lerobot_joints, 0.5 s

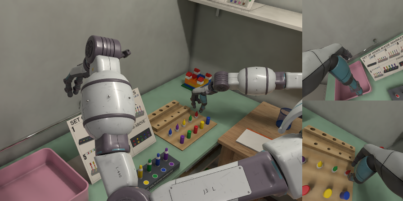R joints 48 58 -53 92 33 -55 55, 716 -442 78, -1 -1 -100, 97 -26 -1, 16, tips 21 33 153, 23 84 155, 9 54 93. L joints 67 44 -28 103 47 -96 29, 752 316 465, 0 0 -100, -100 0 0, 119, tips 22 14 152, 30 -130 154, 6 -130 154. Torso joints 541. Base. Camera 22 889 1050, 52 -67 -54, -77 -64 6
{"right_j1.pos": 48.0, "right_j2.pos": 58.0, "right_j3.pos": -52.5, "right_j4.pos": 92.3, "right_j5.pos": 33.3, "right_j6.pos": -55.0, "right_j7.pos": 54.7, "right_grip.pos": 13, "right_thumb_x.pos": 21.5, "right_thumb_y.pos": 32.8, "right_thumb_z.pos": 153.3, "right_index_x.pos": 22.9, "right_index_y.pos": 84.1, "right_index_z.pos": 154.7, "right_middle_x.pos": 8.9, "right_middle_y.pos": 54.0, "right_middle_z.pos": 92.5, "left_j1.pos": 66.9, "left_j2.pos": 43.9, "left_j3.pos": -27.8, "left_j4.pos": 103.5, "left_j5.pos": 46.7, "left_j6.pos": -96.4, "left_j7.pos": 29.4, "left_grip.pos": 100, "left_thumb_x.pos": 21.5, "left_thumb_y.pos": 13.6, "left_thumb_z.pos": 151.9, "left_index_x.pos": 29.9, "left_index_y.pos": -129.6, "left_index_z.pos": 153.6, "left_middle_x.pos": 5.8, "left_middle_y.pos": -130.1, "left_middle_z.pos": 154.5, "t1.pos": 541.3, "forward.pos": 0.0, "left.pos": 0.0, "turn_left.pos": 0.0}

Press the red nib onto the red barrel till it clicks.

{"right_j1.pos": 46.8, "right_j2.pos": 56.5, "right_j3.pos": -52.7, "right_j4.pos": 90.0, "right_j5.pos": 31.6, "right_j6.pos": -53.0, "right_j7.pos": 55.0, "right_grip.pos": 4, "right_thumb_x.pos": 21.6, "right_thumb_y.pos": 40.8, "right_thumb_z.pos": 153.3, "right_index_x.pos": 24.1, "right_index_y.pos": 76.1, "right_index_z.pos": 154.7, "right_middle_x.pos": 8.9, "right_middle_y.pos": 54.2, "right_middle_z.pos": 92.5, "left_j1.pos": 66.9, "left_j2.pos": 43.9, "left_j3.pos": -27.8, "left_j4.pos": 103.5, "left_j5.pos": 46.7, "left_j6.pos": -96.4, "left_j7.pos": 29.4, "left_grip.pos": 100, "left_thumb_x.pos": 21.5, "left_thumb_y.pos": 13.6, "left_thumb_z.pos": 151.9, "left_index_x.pos": 29.9, "left_index_y.pos": -129.6, "left_index_z.pos": 153.6, "left_middle_x.pos": 5.8, "left_middle_y.pos": -130.1, "left_middle_z.pos": 154.5, "t1.pos": 541.3, "forward.pos": 0.1, "left.pos": -0.1, "turn_left.pos": 0.0}
